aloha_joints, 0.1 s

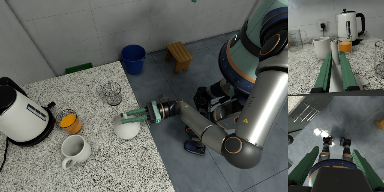R joints 132 5 -93 81 -49 97 -103, 346 31 380, 0 0 -100, 0 -100 0, 80. L joints 13 69 -60 110 -45 -83 -60, 447 479 87, 80 60 -1, 60 -80 -2, 18. Torso joints 366. Camera 269 705 658, 22 -51 -83, -91 -40 1
[0.221, 1.207, -1.043, 1.921, -0.779, -1.449, -1.040, 0.22, 2.306, 0.095, -1.626, 1.420, -0.849, 1.693, -1.792, 1.00, 0.366]

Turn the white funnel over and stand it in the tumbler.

[0.233, 1.285, -1.007, 2.027, -0.714, -1.461, -1.077, 0.18, 2.306, 0.096, -1.625, 1.421, -0.849, 1.692, -1.792, 1.00, 0.366]
